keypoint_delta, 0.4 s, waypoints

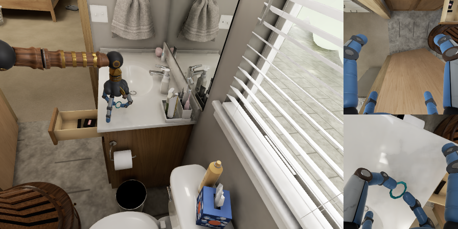R -209 738 834, 0 100 0, -98 0 19, 27, tips 0 -25 161, 124 0 173, 0 21 161, -127 0 172. L -841 171 1246, 0 100 0, 86 0 -51, 195, tips 0 110 179, 110 0 179, 0 -110 179, -110 0 179. Camera 909, 9 67 73, 99 -13 0

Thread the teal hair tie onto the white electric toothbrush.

R520440501504500497495500499t500500500i515500491m500505501r489500492 L500500500
